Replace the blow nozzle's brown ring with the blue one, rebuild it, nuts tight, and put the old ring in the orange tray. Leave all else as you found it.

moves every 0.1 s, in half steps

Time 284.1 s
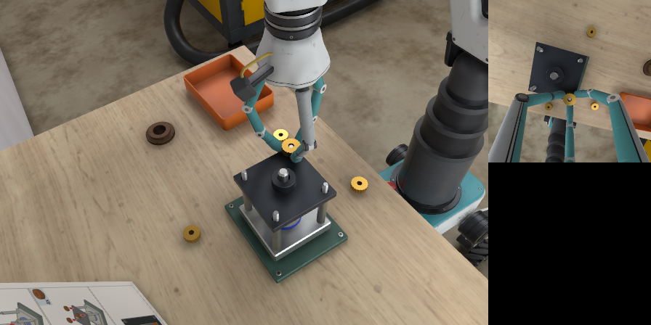C552 R512616347501600500482500598022t500483698i515508699m485509699e492553433

R504496501500644500500e505476503
R504496499502644500500
R504496499502644500500
R504496499500644500500
R502496500500646500500
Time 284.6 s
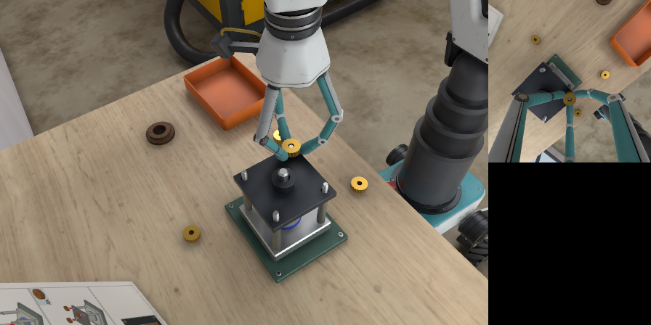C552 R512616347501600500574500568022t500483698i515508699m485509699e493548434

R504496501500646500500
R504496499502646500500
R504496499502644500500
R504496499500644500500e510474500
R502496499500644502500
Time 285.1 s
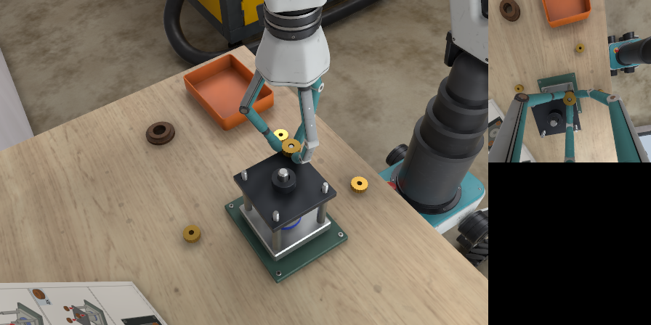C552 R512616347500600500596500473022t500483698i515508699m485509699e494544435

R504496499500644502500
R502496499500646500500
R502498499500638500500m518486492
R502496499500600500500
R502496499500556500500
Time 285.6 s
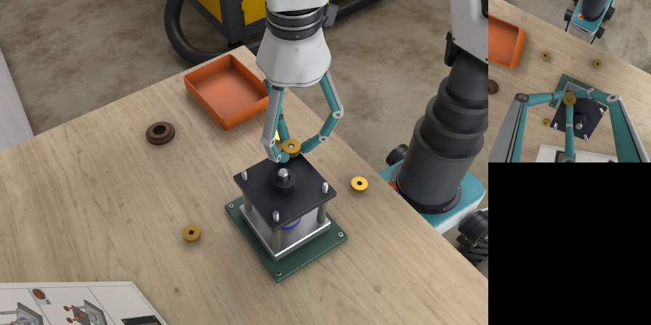C552 R512616347500600500540500408022t500483698i515508699m485508699e497538435

hold
R502496500
hold
hold
R502496499500494500500t500507498i491494497m509493497
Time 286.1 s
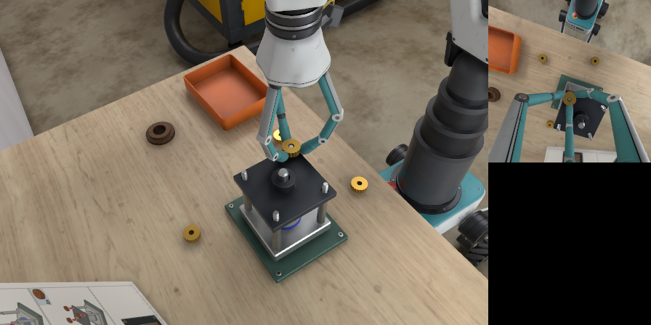C552 R512616348500600500534500406022t500483698i515509699m485508699e497538435

R502496499500482500500t500499500i500499500m501500500
R502496499500440500500i501500500m499500500
R502498500500396500500t500499500i501501500m499501500e492518498
R504498501500364500500t500498500i502501500m498501500
R504500501500350500500t500498500m498502500
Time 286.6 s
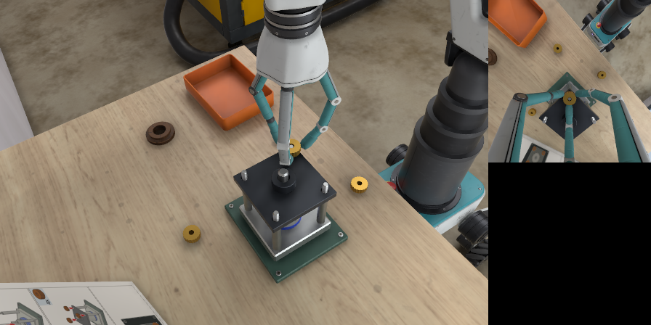C552 R512616348501600500580499440028t500480699i517510699m482509699e496540435

R504500499500344502500t500497500i502501500m498502500
R502498499500342502500i503501500m498502500
R502498499500340502500
R502498500500340500500t500499501i502501500m499501500
R502498500500340500500t500499501m499501500
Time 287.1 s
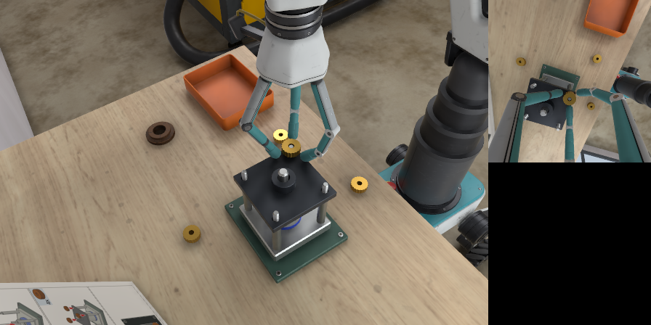C552 R512616348500600500589500545034t500477699i521512699m480511699e493547435

R502498500500340500500
R504498499500340500500t500499500e495520497
R504498499500340500500
R504498499500340500500
R504498499500342500500
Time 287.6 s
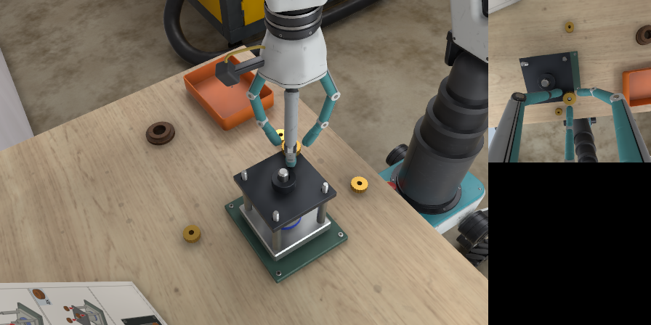C552 R513616348501600500498500600036t500476700i521512699m479512699e492551434

R502498499500342500500
R502498499500340500500
R502498500500340500500
R502498500498340500500
R502498500500340500500e496516501
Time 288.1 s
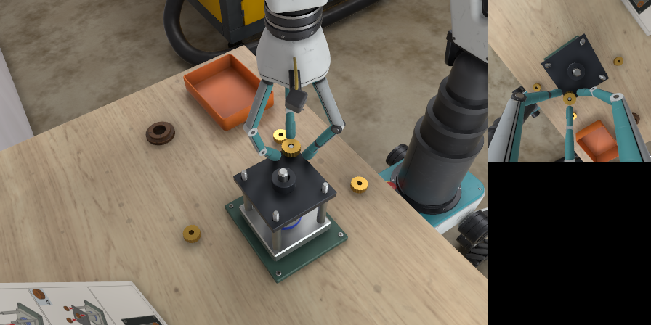C552 R512616348500600500410500543036t500476700i521512699m479512699e491556433

R504498499500340500500
R504498499500340500500
R504498499500342500500
R502498499500342500500
R502498499500340500500
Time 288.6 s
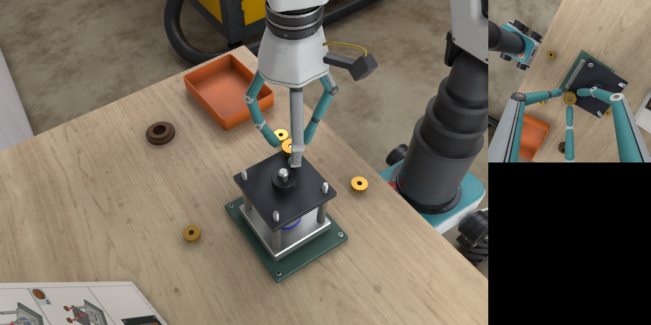C552 R512616348500600500422500438036t500476700i521512699m479512699e491559432

R502498499500340500500
R504498499500348500500e498512501
R504498501500390500500
R502498500500438500500
hold
